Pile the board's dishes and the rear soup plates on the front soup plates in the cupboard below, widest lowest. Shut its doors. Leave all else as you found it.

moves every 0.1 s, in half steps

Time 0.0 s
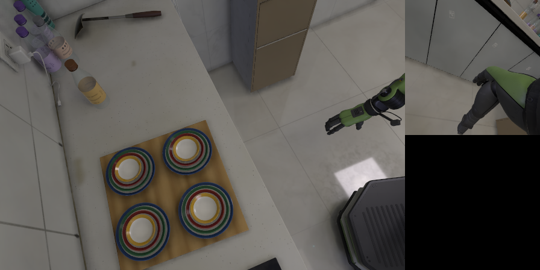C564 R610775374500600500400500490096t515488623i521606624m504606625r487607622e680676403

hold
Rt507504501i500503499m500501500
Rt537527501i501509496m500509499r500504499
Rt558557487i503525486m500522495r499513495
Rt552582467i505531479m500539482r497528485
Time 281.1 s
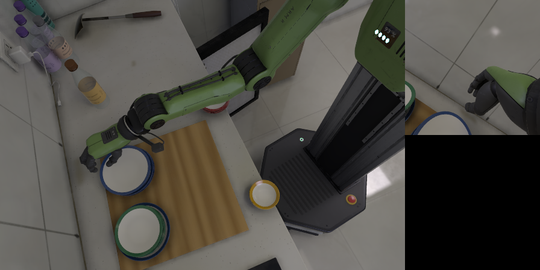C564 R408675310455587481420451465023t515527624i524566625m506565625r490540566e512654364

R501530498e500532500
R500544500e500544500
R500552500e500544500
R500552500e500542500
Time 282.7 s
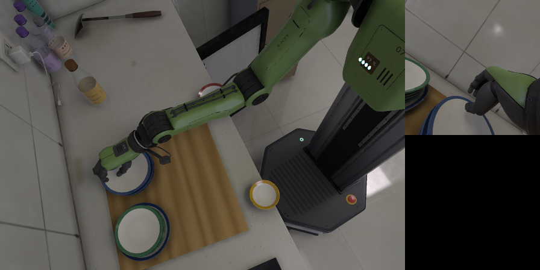C564 R408693308456587480420451465023t515527624i524566625m506565625r490540566e512671363

hold
hold
Rt504502500i500504501m501501501
Rt527513498i502522501m501513504r500499507
Rt546532485i503554491m500545503r498508533
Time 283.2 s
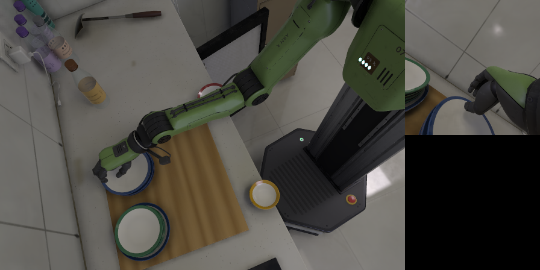C564 R408693308456587480420451465025t522530625i524572627m507568627r490539567e512671363

Rt547550469i503565477m499565493r495549553
Rt523558457i500549476m498569476r492593533
Rt497549462i500525482m498543477r493592504
Rt487530475i500509492m499519485r499557483
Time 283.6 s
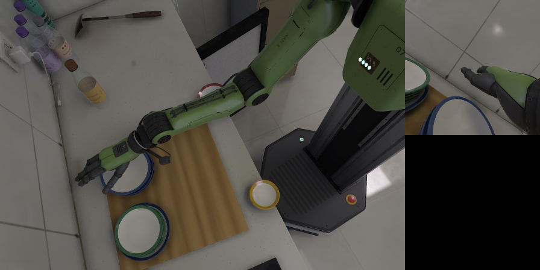C564 R408693308456587480420451465038t570583590i526634606m505639616r483604620e512671363

Rt491511491i500501499m499504496r501517489
Ri498484509m500490506r501500499
Rt503497503i497460512m500467513r502481509
Rt505494505i497450504m500447508r503458509
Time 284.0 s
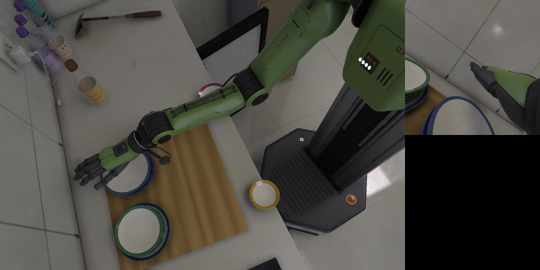C564 R408693308456587480420451465019t559602574i525630608m504643611r483636606e512671363

Rt505494505i498460494m500451499r503449500
Rt504496502i499480493r502460492
Ri500493496m500489496
Rt501499501i500497498m500495496
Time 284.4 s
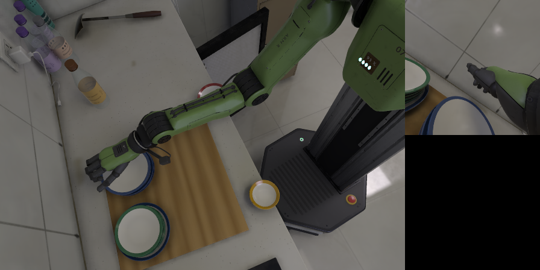C564 R408693308456587480420451465000t564596579i523582606m505588614r487580606e512671363

hold
R492508498501500498500
R472522496502502497500m500499500
R458536492503502495500
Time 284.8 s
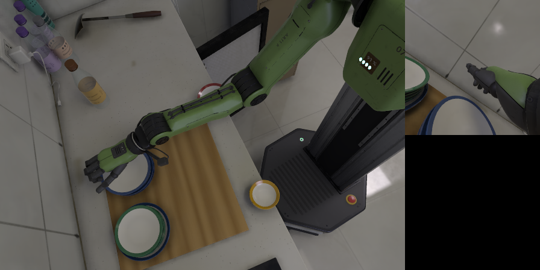C564 R406695307457588481419453465000t565596580i523580605m505584611r487578606e510669361

R449546492502502492500
R454550492502502492500
R466554494
R484558500501500498500
